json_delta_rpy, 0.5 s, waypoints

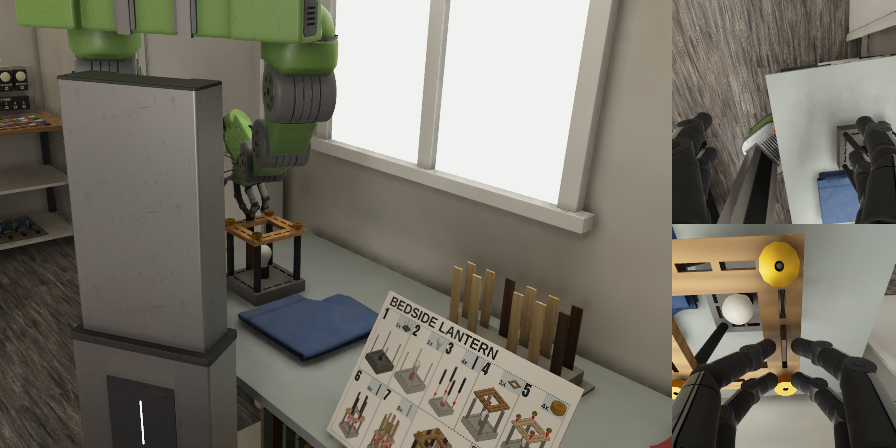R 599 120 217, 22 -13 -97, 55 84 1, 13, tips 18 -14 146, 18 14 146, -18 14 146, -18 -14 146. L 470 423 341, 0 -1 -100, 75 -66 0, 126, tips 18 74 147, 18 -74 147, -18 -74 147, -18 74 147. Base. Camera -1037 -604 826, 90 26 -34, 29 -95 4

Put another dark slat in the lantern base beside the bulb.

{"right": {"position": {"x": 0.2, "y": -3.8, "z": 34.7}, "rotation": {"roll": -0.1, "pitch": 0.0, "yaw": -0.5}, "grip": 0.18, "thumb": {"thumb_x": 0.0, "thumb_y": -5.0, "thumb_z": 0.0}, "index": {"index_x": 0.0, "index_y": 4.0, "index_z": 0.0}, "middle": {"middle_x": 0.0, "middle_y": 5.0, "middle_z": 0.0}, "ring": {"ring_x": 0.0, "ring_y": -5.0, "ring_z": 0.0}}, "left": {"position": {"x": 0.0, "y": -0.1, "z": 0.0}}}
